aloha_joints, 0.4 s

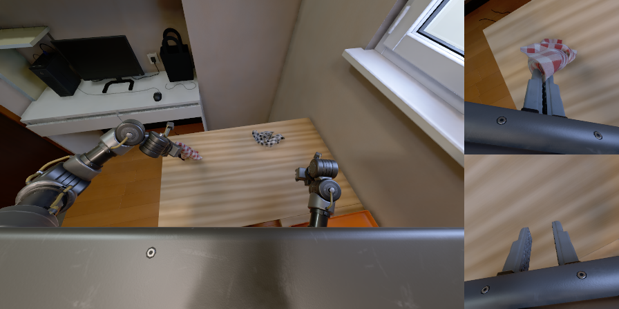R joints -2 -4 20 112 -15 -96 3, 416 -341 133, 20 -5 -98, -16 -99 1, 29. L joints 39 40 -50 108 -74 -59 95, 546 273 228, 54 1 -84, -43 -85 -29, 2. Torso joints 943. Base. Head 0 58. Camera 119 0 844, 53 0 -85, 0 -100 0
[0.688, 0.702, -0.865, 1.894, -1.290, -1.022, 1.653, 0.02, -0.036, -0.075, 0.351, 1.949, -0.263, -1.684, 0.058, 0.26, 0.943, 0.000, 0.000, 0.000, 0.000, 1.014]

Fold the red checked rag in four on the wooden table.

[0.903, 0.701, -1.086, 2.028, -1.319, -0.993, 1.941, 0.04, -0.035, -0.076, 0.352, 1.950, -0.263, -1.685, 0.056, 0.26, 0.942, 0.000, 0.000, 0.000, 0.000, 1.013]
